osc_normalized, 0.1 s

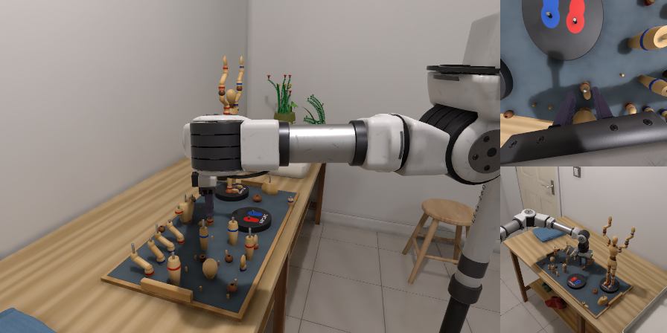R 765 -198 63, -1 -1 -100, -41 91 -1, 32. Base. Camera 395 523 486, 30 -89 -34, -94 -33 1

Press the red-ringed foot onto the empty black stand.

[-0.001, 0.000, -0.054, 0.000, 0.001, -0.004, 0.42, 0.000, 0.000, 0.000]
